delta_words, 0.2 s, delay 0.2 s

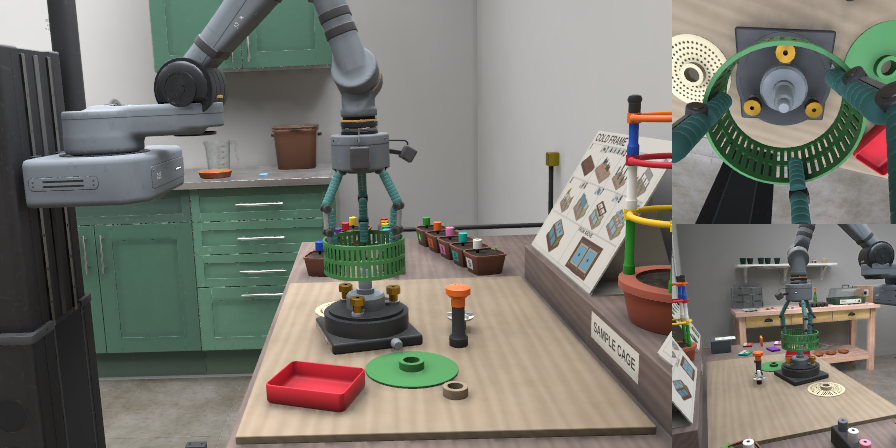R 39 262 1212, 0 100 0, 84 0 -54, 109. Base. Camera 439, -1 18 98, 100 4 0

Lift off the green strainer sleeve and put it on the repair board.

R right 2 up 48 away 9 cw 1 open 1 B500500500
